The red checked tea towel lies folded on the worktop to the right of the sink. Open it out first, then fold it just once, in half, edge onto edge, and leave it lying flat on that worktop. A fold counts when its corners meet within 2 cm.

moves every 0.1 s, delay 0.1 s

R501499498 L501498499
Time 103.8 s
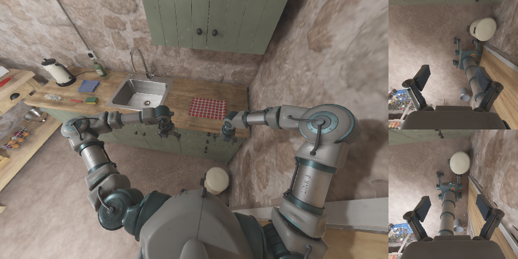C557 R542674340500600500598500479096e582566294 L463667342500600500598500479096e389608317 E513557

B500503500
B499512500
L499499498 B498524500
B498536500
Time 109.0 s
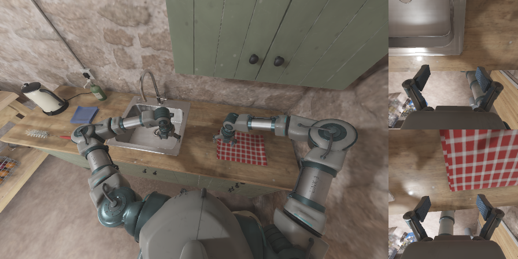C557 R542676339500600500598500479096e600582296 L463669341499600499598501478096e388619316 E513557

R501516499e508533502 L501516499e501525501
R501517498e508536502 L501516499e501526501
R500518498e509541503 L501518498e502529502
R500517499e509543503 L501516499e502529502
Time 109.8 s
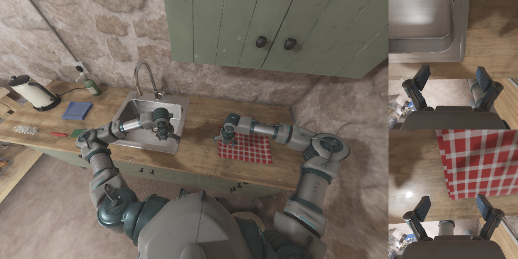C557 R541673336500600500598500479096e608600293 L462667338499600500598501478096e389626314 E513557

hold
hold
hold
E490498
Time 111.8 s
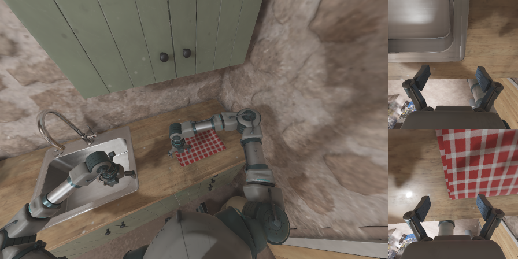C552 R478675341500600500593500536096e557603342 L410669299500600499594500535096e362629239 E480552

R487500513506498508500
R482499517507497510500
R477497522510496513500
R472494525512494516500
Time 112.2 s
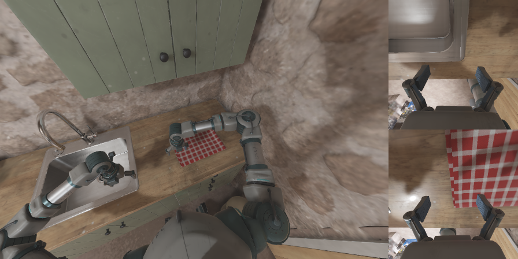C552 R472676346489599507592507539096e557605342 L410669299500600499594500535096e362629239 E480552

R469490528514492518500
R466486531517491520500
R464480532519489521500e501508501
R463475529521486522500e501508501
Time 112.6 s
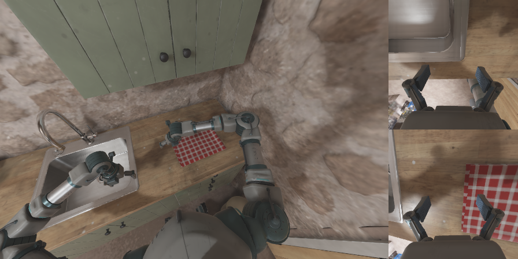C552 R458672359463590524583521552096e558609342 L410669299500600499594500535096e362629239 E480552

R463469526524483522500e502511501 Le500502501
R465465521526481522500e503514501 Le501502502
R468461514528479521500e504514500
R472462504529477519500e503515500 Le500500501
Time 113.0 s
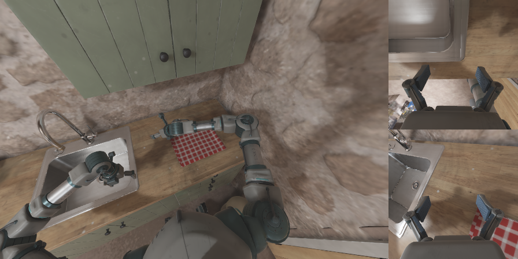C552 R441660370430562536560522577096e559612342 L410669299500600499594500535096e362629239 E480552

R477464495530475518500e504516500
R483471486532472515500e503518500
R489475478533470512500
R495486469533469508500
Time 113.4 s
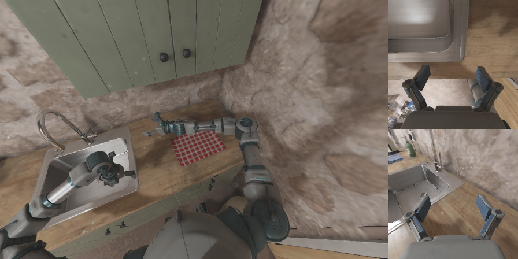C552 R430646369406526524523493597096e560618342 L410669299500600499594500535096e362629239 E480552

R499494464533469505500e497514500
R502503462533468501500e495511500
R505512464533468496500e489505501
R507517470532470493500e486499501
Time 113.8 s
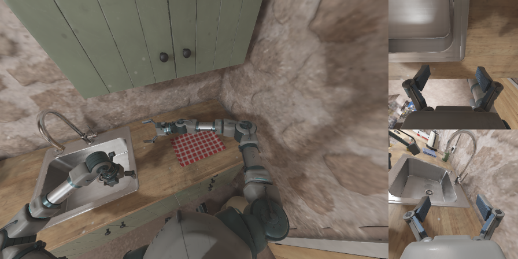C552 R429643355402515487481446582096e560622342 L410669299500600499594500535096e362629239 E480552

R511523476531471489500e483495501
R516528485530474485500e483494501
R521531496530476482500e485494500
R526532506528479480500e485494500
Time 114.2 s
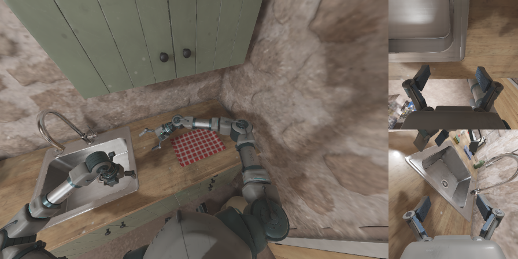C552 R433654345418542460445424533096e555620343 L410669299500600499594500535096e362629239 E480552

R529530516526482478500e483494500
R531526522524485477500e485494499
R532520527522489478500e484493500
R532513529520491478500e485492499
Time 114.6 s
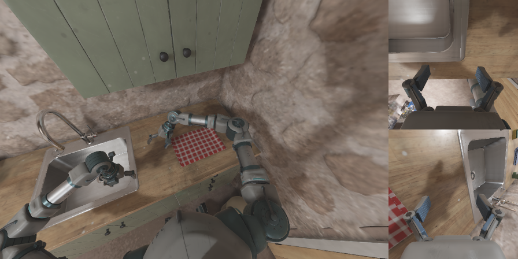C552 R445667351449579466420442485096e549617343 L410668299500600499594500535096e362629239 E480552

R532509530519493479500e487495499
R529503529517495481500e487495499
R527499527515497482500e487497499
R524496523513499485500e491497499
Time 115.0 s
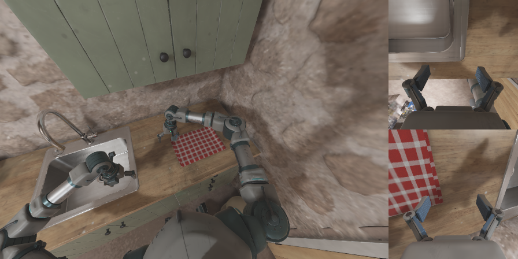C552 R458673364479597487410475464096e545615342 L410669299500600499594500535096e362629239 E480552

R520495519510500488500e492497499
R516494515508500490500e491497499
R512494510506500492500e492500499
R507495506504500495500
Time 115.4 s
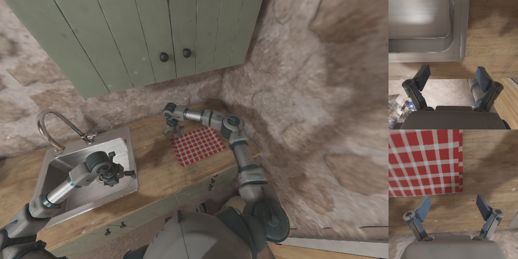C552 R467672374498600503408500461096e543613342 L410669299500600499594500535096e362629239 E480552

hold
R502498500
hold
hold
hold
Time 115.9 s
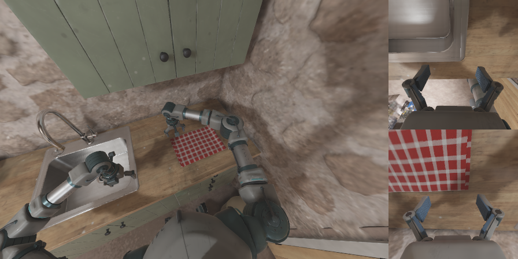C552 R468671376503600506408505461096e542613342 L410668299500600499594500535096e362629239 E480552

hold
hold
R502497498
R503497498
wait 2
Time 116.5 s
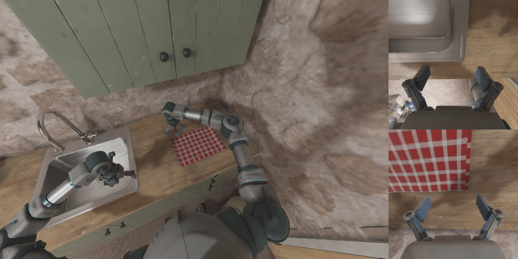C552 R469670375503600506408505461096e543613342 L411668299500600499594500535096e362629239 E480552

hold
R495509499500500498491
R488520498500500497480
R484526498500499496500
R484526499500499495489
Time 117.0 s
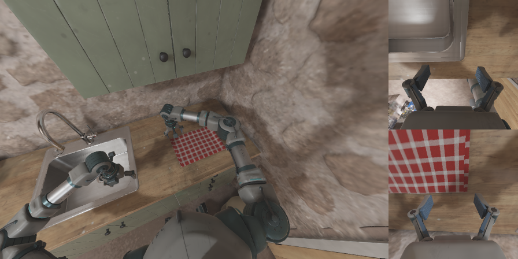C552 R465675375505600506408507461080e538615341 L410668299500600499594501535096e362629239 E480552

R486523499500500496500
R490518498500500497500
R496509498
hold
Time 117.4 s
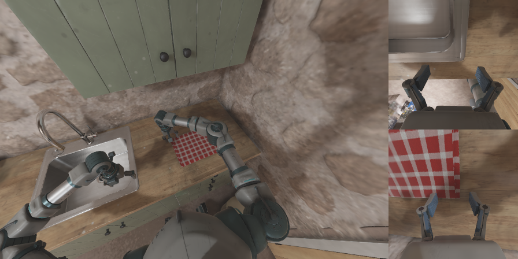C552 R459686375512599505409513460069e526621338 L411669299500600499594500535096e362629239 E480552

hold
hold
hold
hold
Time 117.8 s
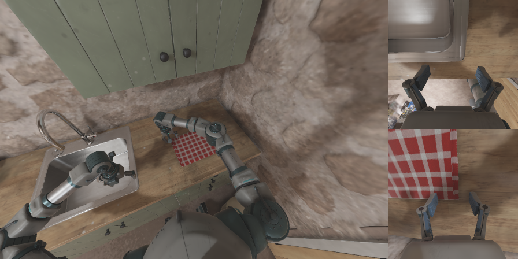C552 R459686375512599505409513460069e526621338 L411668299500600499594500535096e362629239 E480552

R501499499
R501501499
R501502499
R502502500
R502502499
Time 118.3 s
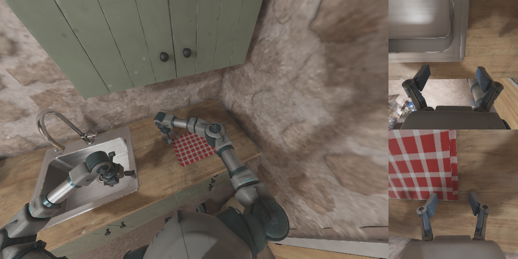C552 R459687375512599505409513460069e526622338 L411668299500600499594500535096e362629239 E480552

R502502499
R501501499
R501501499
R502502499
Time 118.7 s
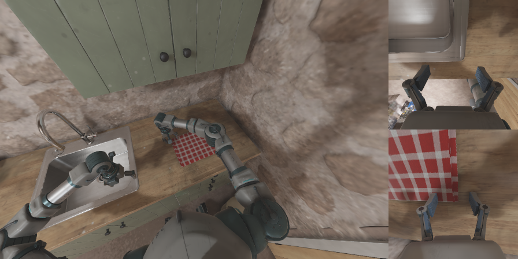C552 R459689375512599505409513460069e525622338 L411668299500600499594500535096e362629239 E480552

R502502499
R502502499
R502498499
hold
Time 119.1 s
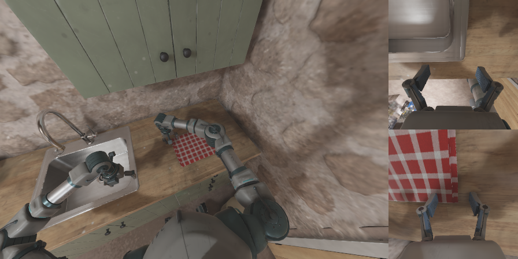C552 R459690375512599506409513460069e525623338 L411668299500600499594500535096e362629239 E480552

hold
hold
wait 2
R502498499498498505500
R504497500496497509500
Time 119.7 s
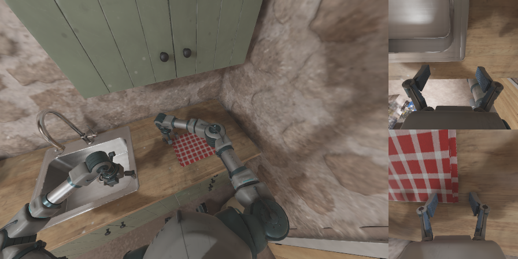C552 R459690375512599505409513460069e525623338 L411668299500600499594500535096e362629239 E480552

R509498502496498507500
R513499504498499503500
R510498503
hold
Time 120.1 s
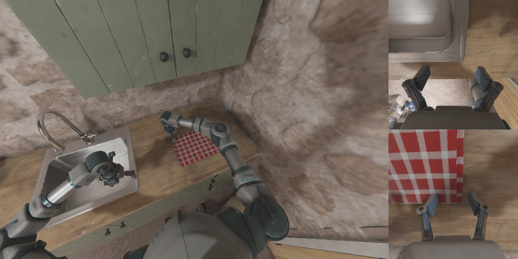C552 R462690376503600501410503457069e532624340 L411668299500600499594500535096e362629239 E480552

hold
hold
R507499502
R512499504
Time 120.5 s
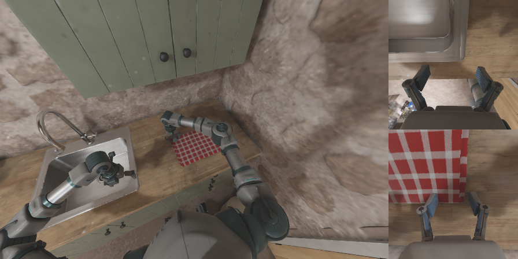C552 R462689376503600501410503457069e533624340 L411668299500600499594500535096e362629239 E480552

R514498505
R515498505
R515498505
R513499504
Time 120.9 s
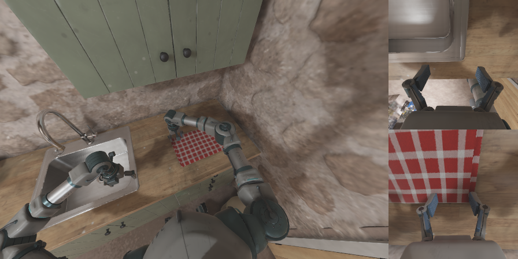C552 R468689379503600501410503457069e538623341 L411668299500600499594500535096e362629239 E480552

R509498503
hold
R501498499
hold
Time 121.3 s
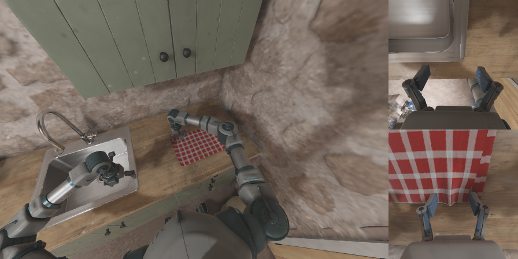C552 R471689380503600501410503457069e540623341 L411668299500600499594500535096e362629239 E480552

hold
R501498499
R502496499500500500490
R503495500
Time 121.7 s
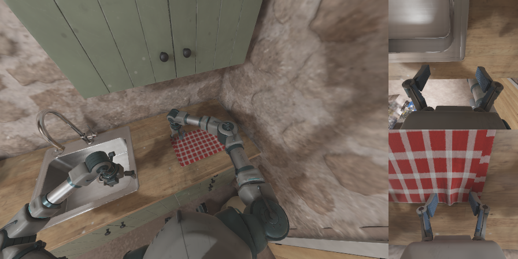C552 R471689380503600501410503457069e540623341 L410668299500600499594500535096e362629239 E480552

R505495501500500500474
R507495501
R507496501500500500490
R507497502500500500481
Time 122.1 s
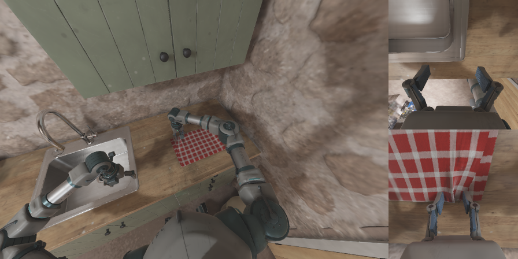C552 R472687381503600501410503457041e541622342 L411668299500600499594500535096e362629239 E480552

R506497502500500500460
R505499501
R504500500
hold
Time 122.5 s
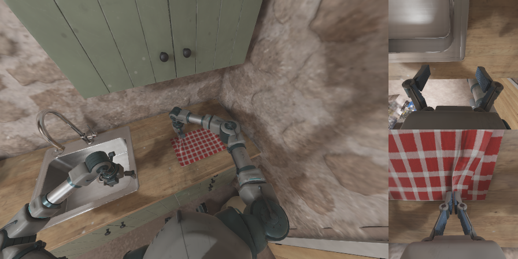C552 R474687382503600501410503457002e543622342 L411668299500600499594500535096e362629239 E480552

R504497500
R508490501
R511481503
R512476504
